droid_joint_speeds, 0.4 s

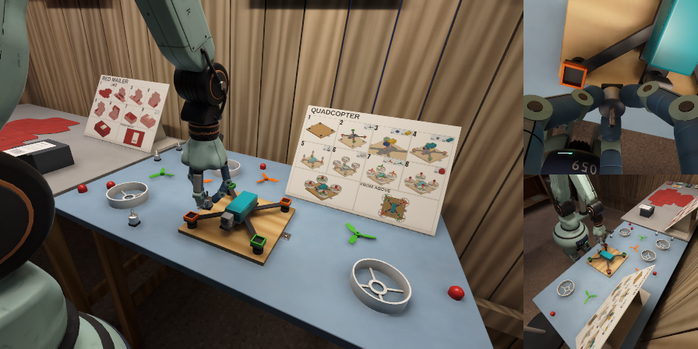R joints 2 6 134 2 29 101, 311 -11 101, 1 1 -100, -26 -96 -1, 16, tips 0 -15 146, 14 8 146, -14 8 146. Torso joints 218. Base. Camera -82 -297 406, 83 33 -45, 40 -92 7

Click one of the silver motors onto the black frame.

[0.66, 0.05, -0.06, 0.20, 0.05, -0.46, 0.99, 0.000, 0.000, 0.000, 0.000, 0.000, 0.000, 0.000, 0.000, 0.000, 0.000, 0.000, 0.000, 0.000]
